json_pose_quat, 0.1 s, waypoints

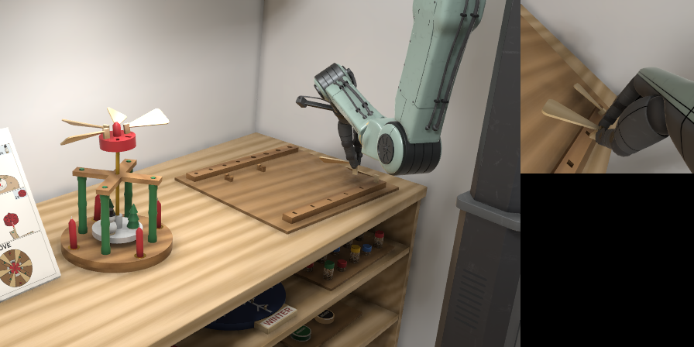R 459 -301 105, -12 -10 -99, 17 -98 8, 0, tips 20 45 148, 22 64 150, 8 54 76, -13 52 67. Base. Camera -594 1101 726, 66 -66 -36, -69 -72 7
{"arm": {"position": [0.459, -0.301, 0.105], "rotation": [0.046, 0.993, 0.085, -0.063], "gripper": 0.000, "thumb": [0.020, 0.045, 0.148], "index": [0.022, 0.064, 0.150], "middle": [0.008, 0.054, 0.076], "ring": [-0.013, 0.052, 0.067]}, "base": [0.000, 0.000, 0.000]}

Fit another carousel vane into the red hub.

{"arm": {"position": [0.471, -0.236, 0.138], "rotation": [0.028, 0.966, 0.246, -0.074], "thumb": [0.021, 0.060, 0.143], "index": [0.025, 0.048, 0.144], "middle": [0.008, 0.054, 0.077]}}
